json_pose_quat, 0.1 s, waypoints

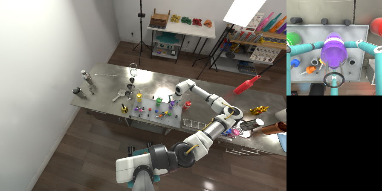R 468 -404 119, 0 0 -100, -82 -57 0, 50, tips 0 -32 199, 27 16 199, -27 16 199. Base. Camera 42 -25 1143, 49 -8 -87, -17 -98 -1
{"arm": {"position": [0.468, -0.404, 0.119], "rotation": [0.000, 0.887, -0.462, -0.001], "gripper": 0.050, "thumb": [0.000, -0.032, 0.199], "index": [0.027, 0.016, 0.199], "middle": [-0.027, 0.016, 0.199]}, "base": [0.000, 0.000, 0.000]}

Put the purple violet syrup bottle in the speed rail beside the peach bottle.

{"arm": {"position": [0.465, -0.407, 0.171], "rotation": [0.001, 0.886, -0.463, 0.001], "gripper": 0.036, "thumb": [0.000, -0.020, 0.196], "index": [0.011, 0.007, 0.195], "middle": [-0.012, 0.007, 0.195]}, "base": [0.000, 0.001, 0.000]}
